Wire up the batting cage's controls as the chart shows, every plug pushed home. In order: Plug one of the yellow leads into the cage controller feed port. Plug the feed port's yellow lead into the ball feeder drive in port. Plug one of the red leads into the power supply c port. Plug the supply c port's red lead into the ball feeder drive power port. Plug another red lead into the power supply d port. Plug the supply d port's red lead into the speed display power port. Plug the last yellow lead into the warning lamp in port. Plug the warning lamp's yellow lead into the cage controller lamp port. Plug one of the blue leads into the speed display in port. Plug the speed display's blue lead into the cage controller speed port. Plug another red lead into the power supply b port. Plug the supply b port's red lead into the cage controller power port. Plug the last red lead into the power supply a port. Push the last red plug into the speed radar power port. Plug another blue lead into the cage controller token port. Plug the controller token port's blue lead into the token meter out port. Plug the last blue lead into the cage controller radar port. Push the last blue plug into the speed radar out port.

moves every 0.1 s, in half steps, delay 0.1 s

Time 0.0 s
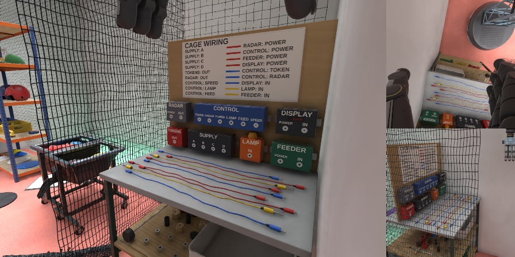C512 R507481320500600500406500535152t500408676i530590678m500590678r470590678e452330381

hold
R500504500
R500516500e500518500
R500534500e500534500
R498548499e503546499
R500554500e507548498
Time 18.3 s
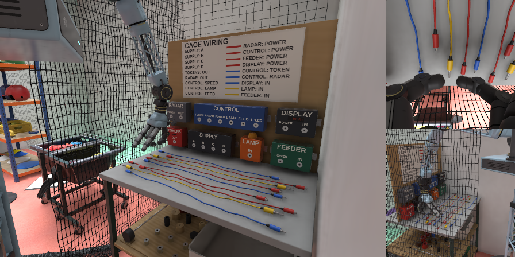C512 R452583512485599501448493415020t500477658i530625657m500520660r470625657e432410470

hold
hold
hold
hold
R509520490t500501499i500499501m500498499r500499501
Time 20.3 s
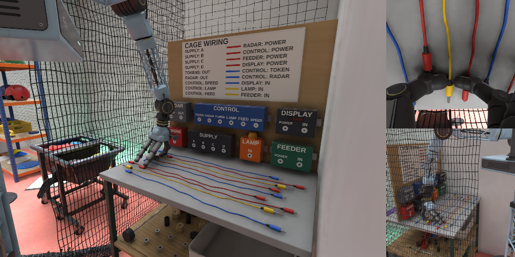C512 R455598509485599502447494415008t500483657i530624657m500514660r470624657e439423471

Rt500503500m500496500
Rt500504500m500495500
Rt500500499m500498499
Rt500505497i500495504m500491495r500495504
Rt500510494i500493506m500484490r500493506
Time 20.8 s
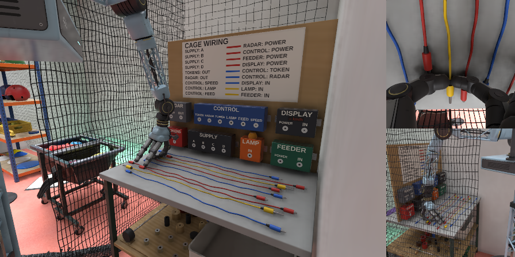C512 R455598509485599502447494415001t500486657i530623658m500510659r470623658e439423471

Rt500507496i500492506m500489494r500492506
R503498499t500504498i500492506m500494497r500492506
R510482495t500502499i500492506m500497499r500492506
R518462489i500493505r500494504
R524444484t500503499i500494504m500496498r500496503
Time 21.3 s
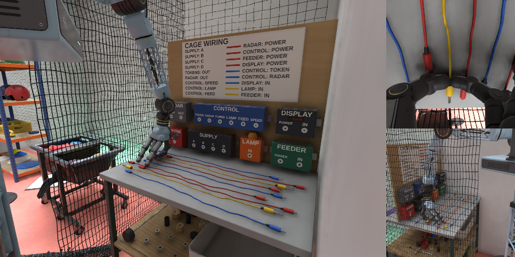C512 R456595508485599502447494415000t500486657i530614665m500509660r470611667e440419470

R522436482i500497502r500499501
R502434488501506504500i500500501r500501499
R473434494504514508500t500503499m500495498
R438438504507520511500i500499500m500494497
R414444513511524512500t500504498i500499500m500493496r500500501
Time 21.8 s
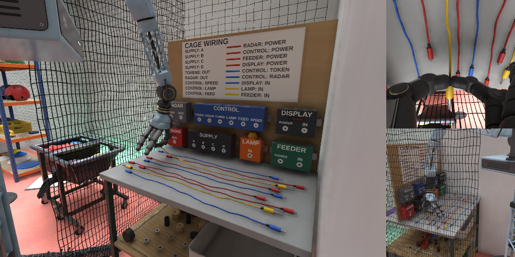C512 R455580506482598506442494419000t500487657i530612667m500509660r470611667e443406467

R409442509511526512500t500505498i500499501m500492496r500499501
R425434499512526510500t500505497i500499501m500492495
R477440478510526509500t500506497i500497502m500491495r500498501e581442450
R540458458510524509500i500498501m500490494r500498501e610460442
R581474450508524509500t500507496i500497501m500489493r500497502e613476441
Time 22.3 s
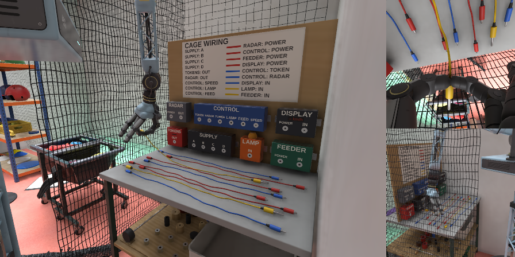C512 R440565505477595520425496434000t500487658i530609669m500509660r470610668e453389458

R587482450506524506500e592484447
R584484453507524504500i500497502m500487493r500497502e569484455
R589486450506526502500e547482463
R599486445504530501500t500508495i500497502m500486491r500496502e533480468
R602484444502532501500t500509495i500496502m500486491r500496502e537478461
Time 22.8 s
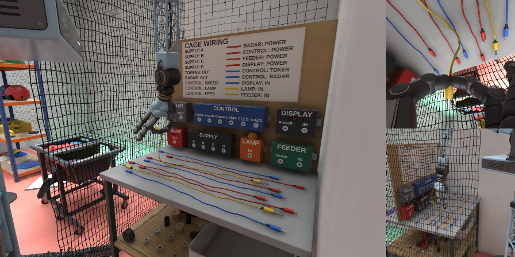C512 R463560493480593531412497452000t500487658i530606671m500508660r470606671e474383445

R602482444500534500500t500510494i500496502m500485490r500496502e540478458
R603482446499534497500e536480459
R601482446497534497500t500511493i500496502m500483489r500497502e531478462
R600482448493536496500i500496502m500482489r500496502e534478458
R601482446490538497500e538480453
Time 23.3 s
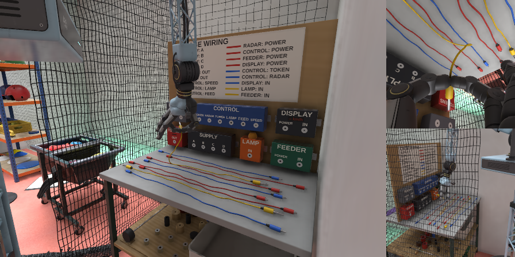C512 R490556479491594534402498481000t500488658i530600673m500508660r470601674e484378435

R600482448490538499500t500512493i500496502m500481488r500496502
R596482448488538498500
R583486457488532498500
R568488465490526499500
R560490471492524500500i500499501r500498501e566506418
